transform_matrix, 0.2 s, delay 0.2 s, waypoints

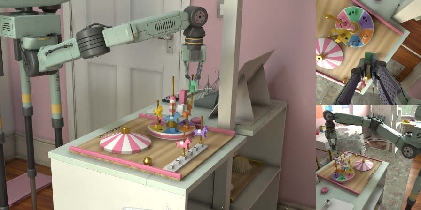R 735 298 981, 0 0 -100, 72 69 0, 13. Base. Camera 1714 -915 1364, -66 70 -28, 72 69 1
matrix: -0.691 0.723 -0.004 0.735 0.723 0.691 0.002 0.298 0.004 -0.002 -1.000 0.981; gripper: 0.013
base: 0.000 0.000 0.000

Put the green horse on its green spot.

matrix: -0.131 0.991 -0.004 0.671 0.991 0.131 0.011 0.350 0.011 -0.003 -1.000 1.002; gripper: 0.000
base: -0.001 0.000 0.000
